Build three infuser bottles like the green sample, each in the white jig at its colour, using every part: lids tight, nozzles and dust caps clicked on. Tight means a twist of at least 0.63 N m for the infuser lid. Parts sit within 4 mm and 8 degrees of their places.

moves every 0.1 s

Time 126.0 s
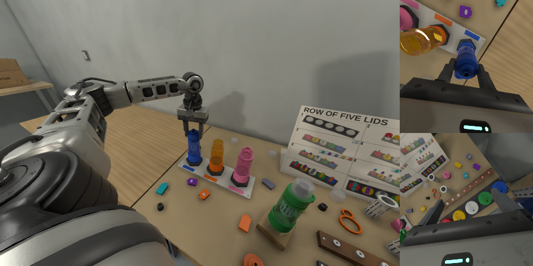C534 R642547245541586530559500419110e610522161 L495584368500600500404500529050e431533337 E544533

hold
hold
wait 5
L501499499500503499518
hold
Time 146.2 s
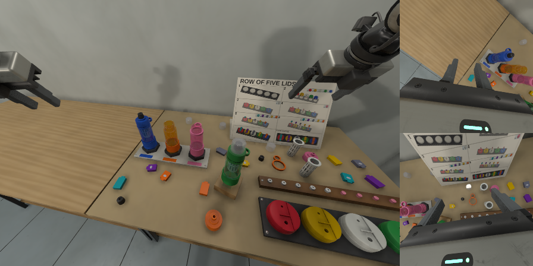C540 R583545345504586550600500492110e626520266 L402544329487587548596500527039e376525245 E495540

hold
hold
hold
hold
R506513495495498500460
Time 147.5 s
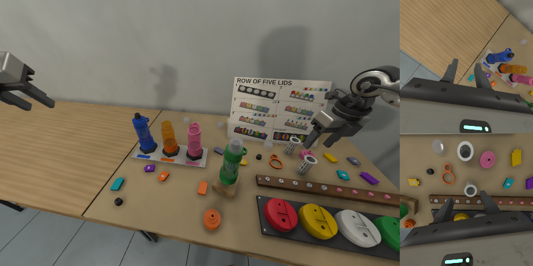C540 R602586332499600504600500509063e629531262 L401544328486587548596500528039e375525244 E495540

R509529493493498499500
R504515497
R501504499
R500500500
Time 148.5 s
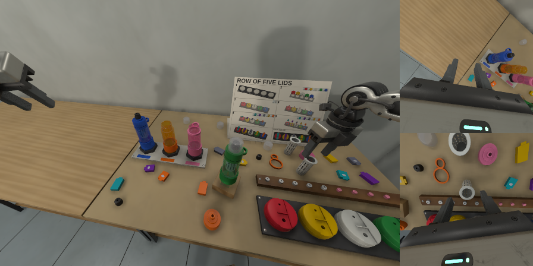C540 R603594330500600500600500510063e629532263 L401544328486587548596500528039e376525244 E495540

R502519500
R501516501
R500511500
hold
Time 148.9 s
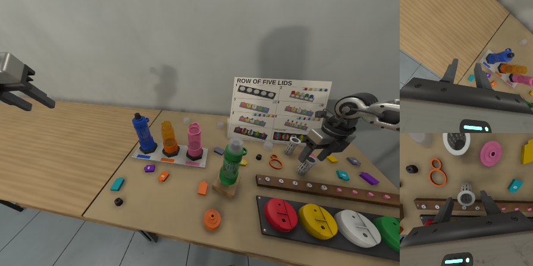C540 R604600330500600500600500510063e628532264 L401544328486587548596500528039e375525244 E495540

hold
R500500500500500500473
hold
hold
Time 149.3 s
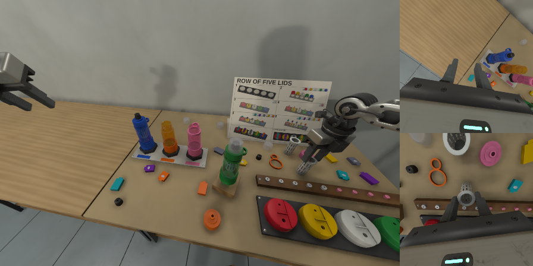C540 R604600331500600500600500510039e628532264 L401544328486587548596500528039e375525244 E495540

R500500500500500500494
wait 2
R491489501
R479478504
R464474508
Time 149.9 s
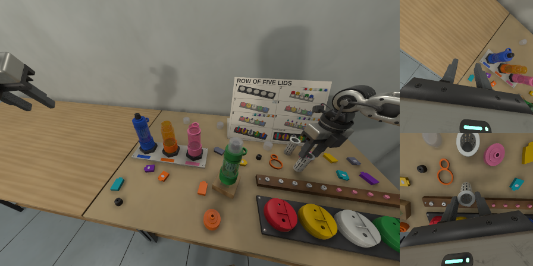C540 R597594332500600500600500510039e628531266 L401544328486587548596500528039e375525244 E495540

R452475510
R446476511e483482531
R445476511e478480534
R445476511e475480533
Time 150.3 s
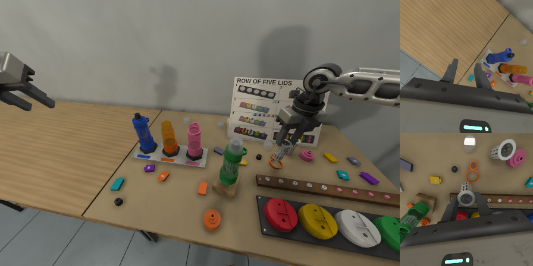C540 R574583336501600500600499510039e620524279 L401544328486587548596500528039e376525244 E495540

R445476511
R445476511
R445476511
R446476511
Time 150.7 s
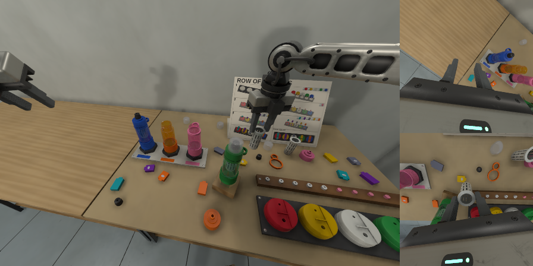C540 R549572341500600500600500510039e606516293 L401544328486587548596500528039e375525244 E495540

R446476511
R445476511
R445476512e452484520
R445477511e450485516
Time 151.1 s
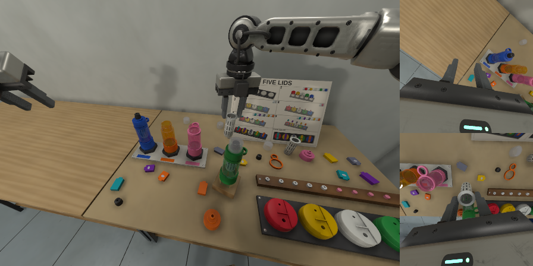C540 R525562346500600500600500510039e586510303 L401544328486586548596500528039e376525244 E495540

R445477511e447488513
R445479511
R447483511
R459495508
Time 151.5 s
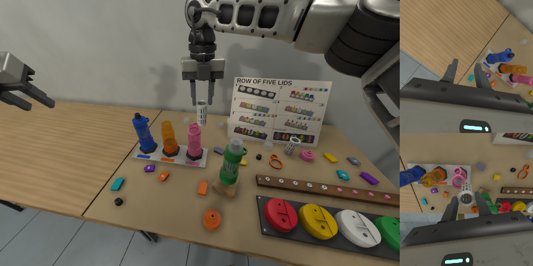C540 R502554350500600499600500510039e562506308 L401544328486587548596500528039e376525244 E495540

R473504506
R487506504
hold
hold
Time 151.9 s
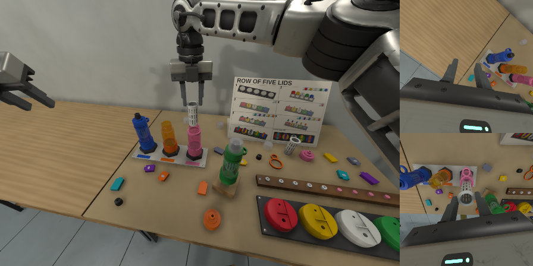C540 R497556352500600500600500510039e554508308 L401544328486587548596500528039e376525244 E495540

hold
hold
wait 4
R501503501
R501507501
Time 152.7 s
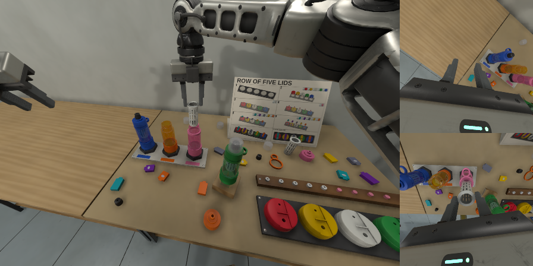C540 R497556352500600500600500510039e554508308 L401544328486587548596500528039e376525244 E495540

R501510500
R501512500
R500519500
R500527500
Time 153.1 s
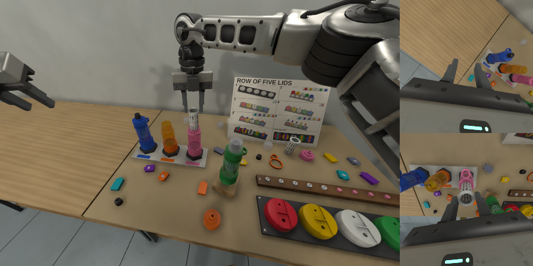C540 R497563352500600500600500510039e555510309 L401544328486587548596500528039e375525244 E495540

R500532500
R500533500
R500527500
R500518500
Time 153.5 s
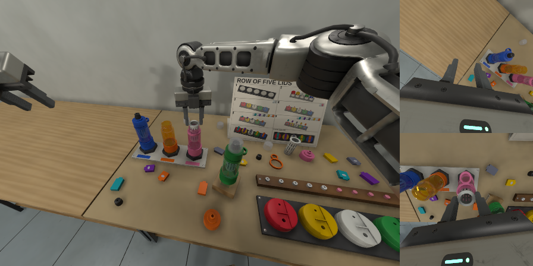C540 R497576352500600500600500510039e557516311 L401544328486587548596500528039e375525244 E495540

R500509500
hold
hold
hold
R500500500500500500518
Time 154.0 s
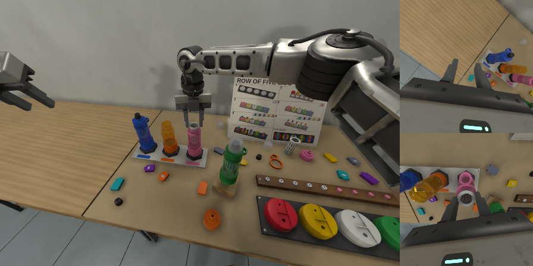C540 R497578352500600500600500510039e557517312 L401544328486587548596500528039e375525244 E495540

hold
hold
hold
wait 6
R502485500
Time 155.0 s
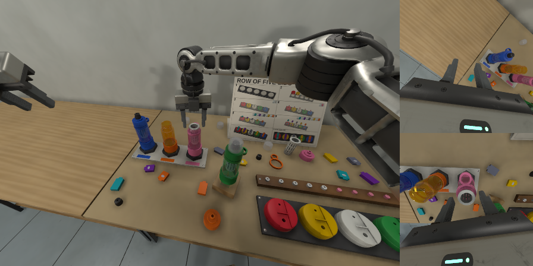C540 R497577352500600500600500510057e557517312 L401544328486587548596500528039e375525244 E495540

R507474499501499500500
R527485497503499500500
R547505494504498500517
R557516493504498501500
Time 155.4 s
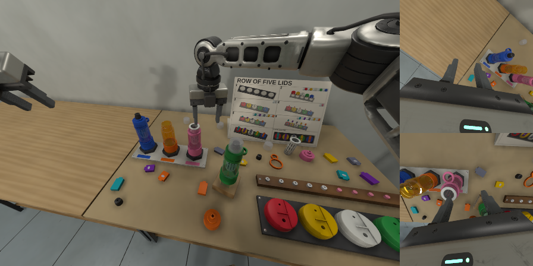C540 R512573350500600505599500512074e569513310 L401544328486587548596500528039e375525244 E495540

R556519492504497501500e557502485
R555520492504497501500
R555520493505498500500
R556521493505498500500
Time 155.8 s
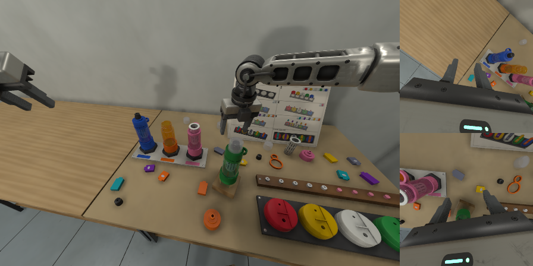C540 R536582347498599513599500516074e594516302 L401544328486587548596500528039e375525244 E495540

R556520492504497501500
R555520492504498501500
R555521493504498500500
R554522493505497500500e535514463
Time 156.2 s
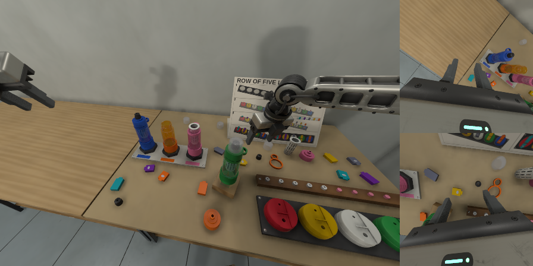C540 R561591344496598519598500520074e613523288 L401544328486587548596500528039e375525244 E495540

R553524493505498501500e531514461
R549529493504498501500
R543533494503498501500
R529532497502499500500
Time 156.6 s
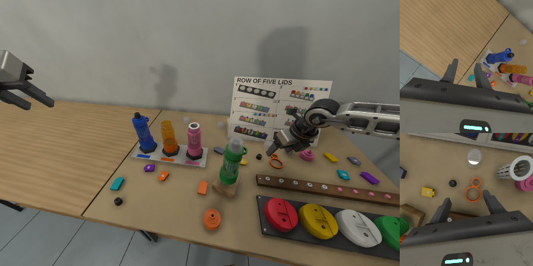C540 R581604341494597525597501523074e624530273 L401544328486587548596500528039e375524244 E495540

R514528499
R505517499
hold
hold
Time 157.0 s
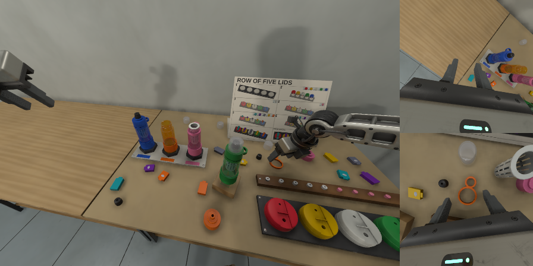C540 R583610341494597525597500523074e625532272 L401544328486586548596500528039e376524244 E495540

hold
hold
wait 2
R500508500
R500516500
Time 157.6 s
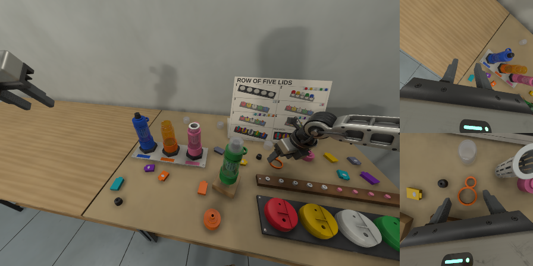C540 R583612341494597525597500523074e625532272 L401544328486587548596500528039e376524244 E495540

R500519500500501500500
R500517500
R500510500
hold
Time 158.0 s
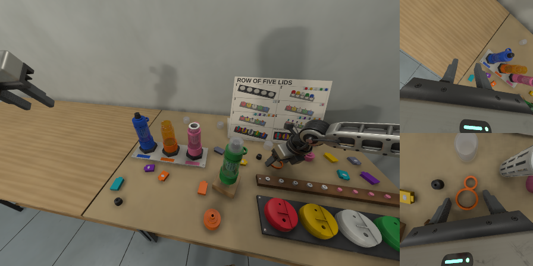C540 R583618341495597525598500522074e624534274 L401544328486587548596500528039e376524244 E495540

hold
R500500500500500500460
R500500500500500500460
R500500500500500500460
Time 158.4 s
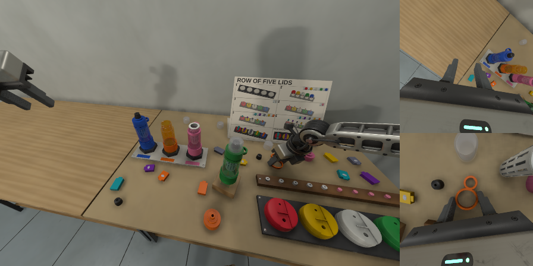C540 R583618341495597525598500522051e624534274 L401544328486587548596500528039e376524244 E495540

R500500500500500500490
R500500500500500500490
R500500500500500500490
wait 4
R499483500
R495465501e504490492
R479457503e498486503
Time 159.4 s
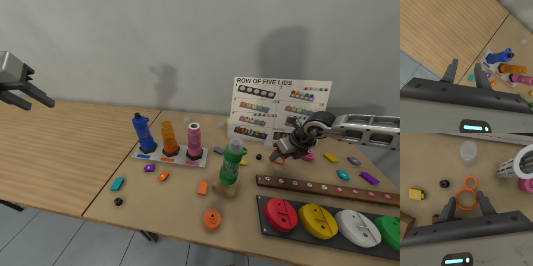C540 R581609341494597526598500522051e625533273 L401544328486586548596500528039e375525244 E495540

R462458506500499500500e489484518
R450464507500498500500e482484528
R444468508500498500500e476482533
R442472508500498500500e470483536
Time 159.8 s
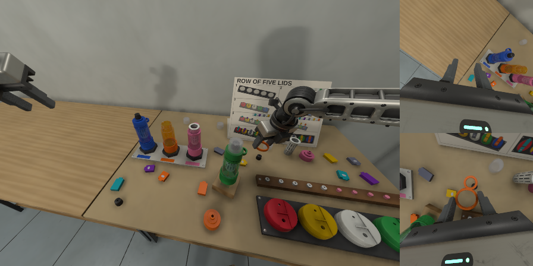C540 R559593344494597525597500524051e617525283 L401544328486587548596500528039e375524244 E495540

R442474509500498500500e465481535
R442475509500498500500
R441474508500498501500
R441474508500498501500
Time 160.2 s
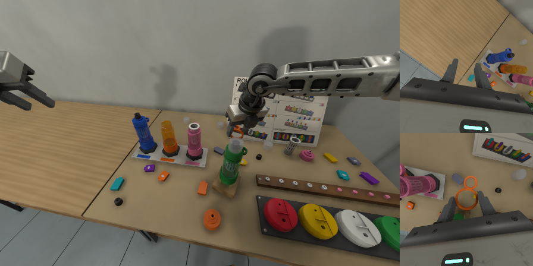C540 R533582348493597525596500527051e601517298 L401544328486587548596500528039e376525244 E495540

R442475509500498500500
R441475509500498500500
R441474508500498500500e448486516
R442474508501498500500e447487512
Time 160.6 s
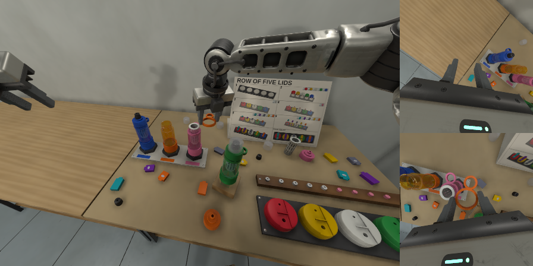C540 R507570351493597524595500530051e579512307 L401544328486587548596500528039e376525244 E495540

R441475509501497501500e445490508
R441478509
R440482509501498500500
R443500508501498500500
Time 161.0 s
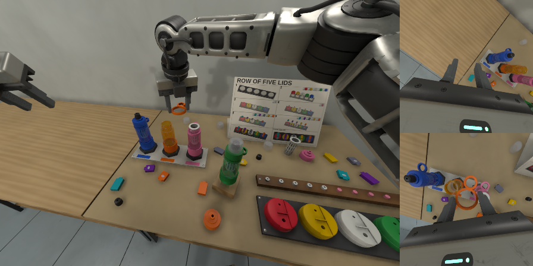C540 R481562355492597524594500533051e553509309 L401544328486587548596500528039e376525244 E495540

R450518507501498500500
R470529506
R489530503
R499520502
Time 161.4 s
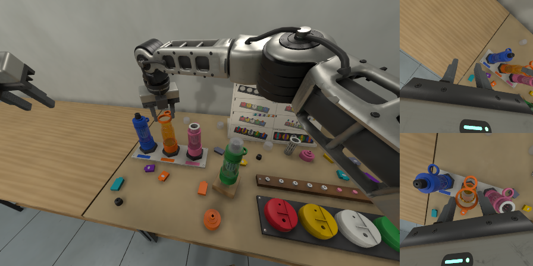C540 R469573356492597524594499534051e537517308 L401544328486587548596500528039e375525244 E495540

hold
hold
hold
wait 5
R500504501
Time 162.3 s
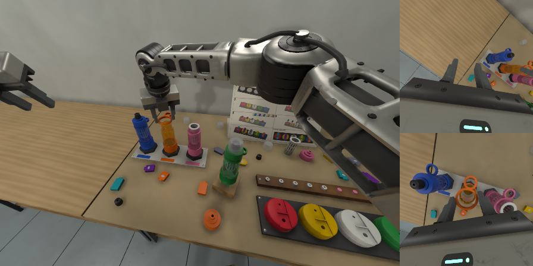C540 R470574357491596525594500534051e537518309 L401544328486587548596500528039e375525244 E495540

R501507502
R501508501
R500506501
R500505500
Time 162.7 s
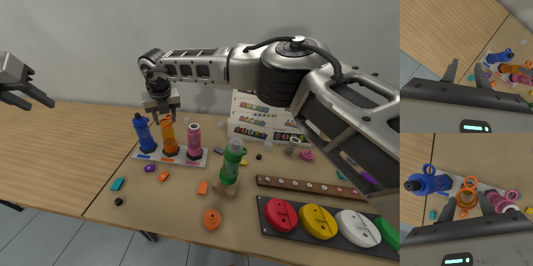C540 R470577357492597525594500534051e537519309 L401544328486587548596500528039e375525244 E495540

R500505500
R500504500
hold
hold
hold
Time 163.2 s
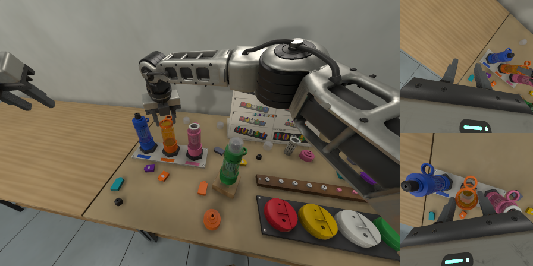C540 R470579357491596525594500534051e538520309 L401544328486587548596500528039e376525244 E495540

R500509500
R500517500
R500514500
R500504500500499501518
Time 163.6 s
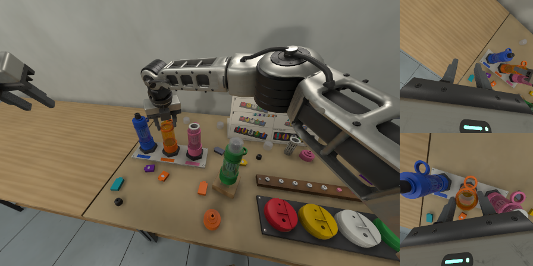C540 R470583357492597525594499534051e537522310 L401544328486587548596500528039e376525244 E495540

hold
hold
hold
hold
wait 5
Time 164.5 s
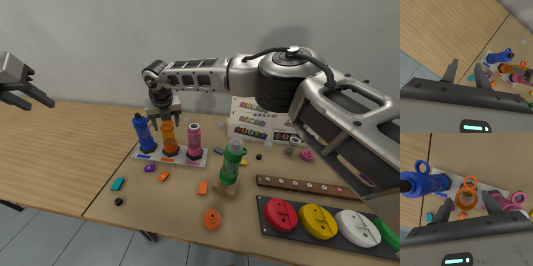C540 R470583357491596525594500535069e538522310 L401544328486587548596500528039e375525244 E495540

R500484500
R502467500500501500500
R514456500501502500500
R529457500501504500494
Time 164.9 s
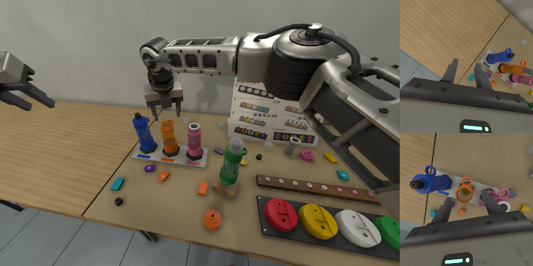C540 R474569357491596526594500533069e541516309 L401544328486587548596500528039e376525244 E495540

R545471500502506501500
R556489500503508501500
R561502501503509500500
R562510500503509500500
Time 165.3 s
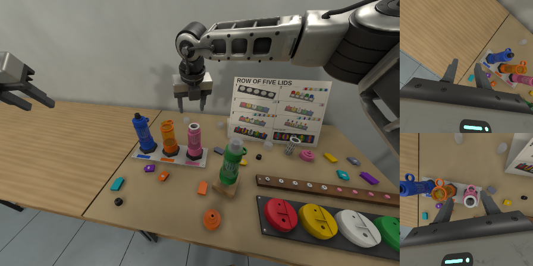C540 R498565358493595531598500521063e563509309 L401544328486587548596500528039e375525244 E495540

R562513500503508501500e555500490
R562513500503509500500e551500486
R562512500503509500500e548502483
R561513500503508500500
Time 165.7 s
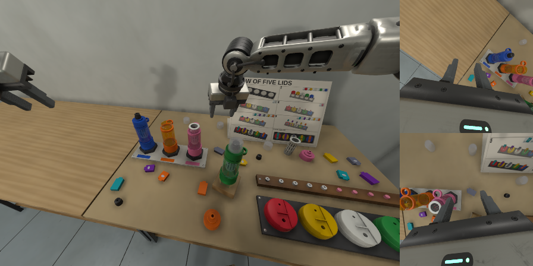C540 R526570358497593537600500508063e587509303 L401544328486587548596500528039e376525244 E495540

R561513500503508500500
R561513500503509500500
R562512500503509499500
R562512499503509499500
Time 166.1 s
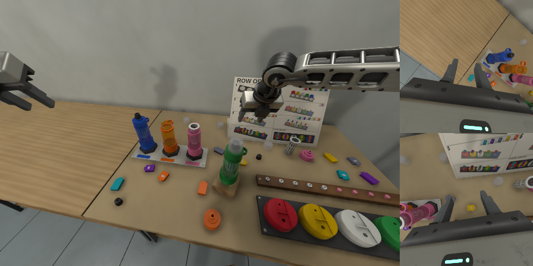C540 R553576358502591542600500495063e606515293 L401544328486587548596500528039e375525244 E495540

R561512499503508500500e533513470
R561513500503508500500e529514470
R561513500503509499500e525516471
R561514500503509499500e522516471
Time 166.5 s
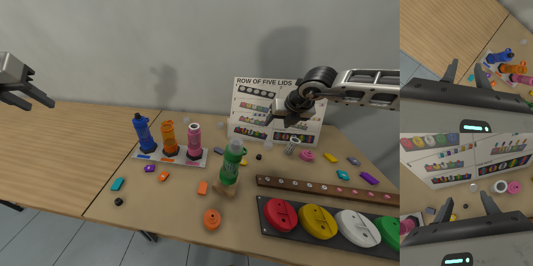C540 R580581358508589545598500482063e620521279 L401544328486587548596500528039e375525244 E495540

R560515500503508499500e518515473
R557516500503508499500
R544518499503506499500
R527518499502504499500
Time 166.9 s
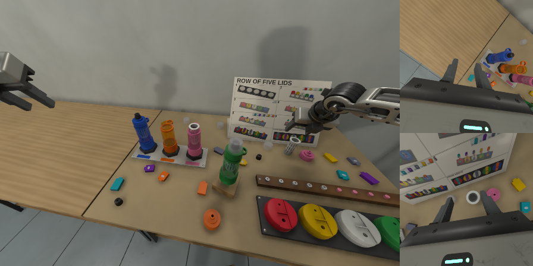C540 R601589357513587548596501473063e626528269 L401544328486587548596500528039e375525244 E495540

R513511500
hold
R500500500
hold
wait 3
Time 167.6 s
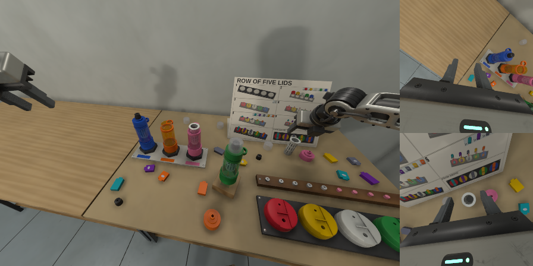C540 R603591357514587548596500471063e627529268 L401544328486587548596500528039e375525244 E495540

R500508500
R500516500
R501519499
R501517499
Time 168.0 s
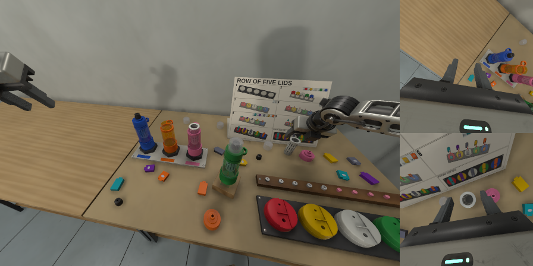C540 R604597357514587548596500471063e627530269 L401544328486587548596500528039e375525244 E495540

R500510500
R500503500
R500500500
R500500500500500500473
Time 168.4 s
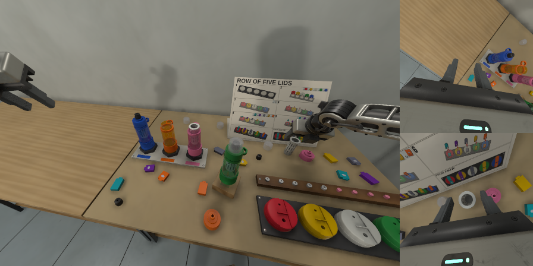C540 R604599357514587548596500471063e626531269 L401544328486587548596500528039e375525244 E495540

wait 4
R500500500500500500494
hold
hold
R500483500
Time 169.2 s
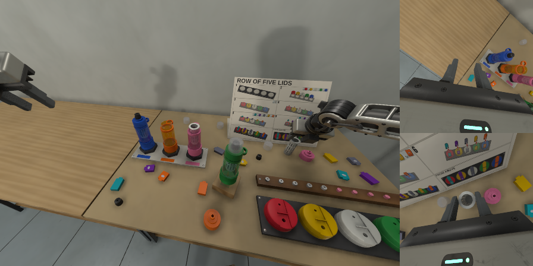C540 R604598357514587548596500471039e626530269 L401544328486587548596500528039e375525244 E495540

R498465500
R487453499500499500500
R474450499500498500500
R460456499500497500500
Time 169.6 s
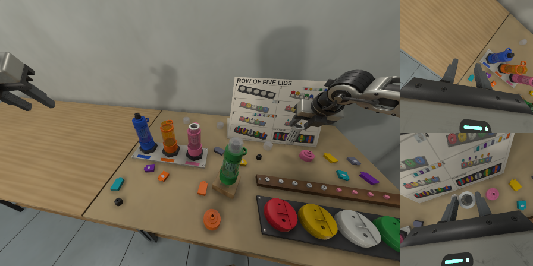C540 R596578357513586549596500473039e626527268 L401544328486587548596500528039e375525244 E495540

R449465499499496500500
R442475499499495500500
R439480499500495500500e480481528
R439484498500494500500e475478529
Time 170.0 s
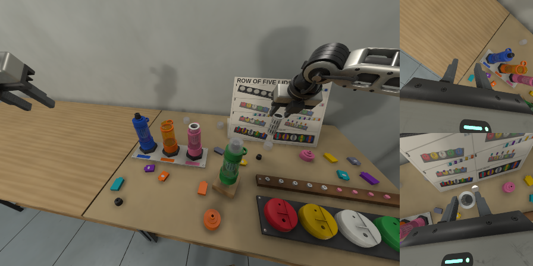C540 R570567356510587549598500481039e619520279 L401544328486587548596500528039e375524244 E495540

R438485498500494500500
R438485499500495500500
R438485499500495500500
R438485498500494500500e461481526
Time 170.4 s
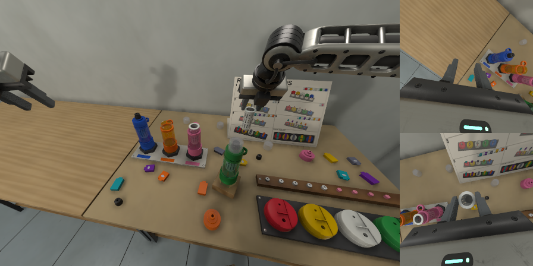C540 R543560355506587550599499489039e605511292 L401544328486587548596500528039e375525244 E495540

R438485498500494501500e458482523
R438484498500495501500e457484520
R438485498500495500500e453487518
R438485499501494500500e451489515
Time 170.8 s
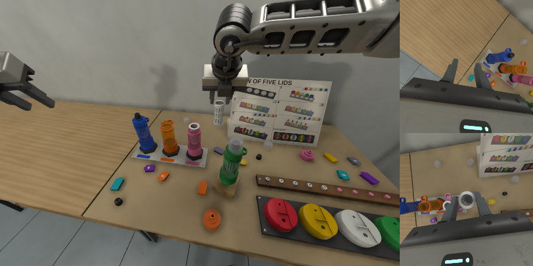C540 R515553354502587550600499497039e585504301 L401544328486587548596500528039e375524244 E495540

R438485499501494500500e450491512
R438485498500494501500e448493509
R438488498500495501500e447496505
R438494498501495500500
